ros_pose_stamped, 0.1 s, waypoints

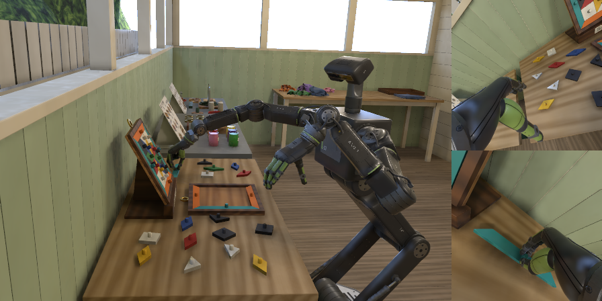R 667 -443 48, 0 0 -100, 98 -18 0, 5, tips 15 37 124, 24 55 125, 6 59 126, -10 40 59, -21 40 53. L 454 378 259, 0 0 -100, -100 0 0, 96, tips 15 12 123, 21 -106 124, 4 -106 125, -13 -107 122, -28 -104 102. Base. Camera 915 1416 666, -25 -93 -27, -97 25 3
right_pose: {position: {x: 0.6666, y: -0.4430, z: 0.0476}, orientation: {x: 0.770, y: 0.639, z: 0.001, w: 0.002}}
right_gripper: {position: 0.0052}
right_thumb: {thumb_x: 0.0149, thumb_y: 0.0366, thumb_z: 0.1244}
right_index: {index_x: 0.0238, index_y: 0.0546, index_z: 0.1254}
right_middle: {middle_x: 0.0058, middle_y: 0.0589, middle_z: 0.1257}
right_ring: {ring_x: -0.0095, ring_y: 0.0399, ring_z: 0.0587}
right_little: {little_x: -0.0211, little_y: 0.0398, little_z: 0.0532}
left_pose: {position: {x: 0.4535, y: 0.3779, z: 0.2589}, orientation: {x: 0.707, y: -0.707, z: -0.001, w: 0.001}}
left_gripper: {position: 0.0960}
left_thumb: {thumb_x: 0.0150, thumb_y: 0.0120, thumb_z: 0.1231}
left_index: {index_x: 0.0211, index_y: -0.1057, index_z: 0.1242}
left_middle: {middle_x: 0.0040, middle_y: -0.1062, middle_z: 0.1253}
left_ring: {ring_x: -0.0126, ring_y: -0.1069, ring_z: 0.1215}
left_little: {little_x: -0.0281, little_y: -0.1044, little_z: 0.1022}
base: {forward: 0.0000, left: 0.0000, turn_left: 0.000}

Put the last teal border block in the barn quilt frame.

right_pose: {position: {x: 0.6556, y: -0.4309, z: 0.0724}, orientation: {x: 0.741, y: 0.672, z: -0.004, w: 0.001}}
right_gripper: {position: 0.0000}
right_thumb: {thumb_x: 0.0161, thumb_y: 0.0444, thumb_z: 0.1222}
right_index: {index_x: 0.0225, index_y: 0.0520, index_z: 0.1247}
right_middle: {middle_x: 0.0057, middle_y: 0.0545, middle_z: 0.1240}
right_ring: {ring_x: -0.0095, ring_y: 0.0410, ring_z: 0.0569}
right_little: {little_x: -0.0211, little_y: 0.0408, little_z: 0.0514}
left_pose: {position: {x: 0.4531, y: 0.3782, z: 0.2590}, orientation: {x: 0.707, y: -0.707, z: 0.000, w: 0.001}}
base: {forward: 0.0003, left: 0.0004, turn_left: 0.001}
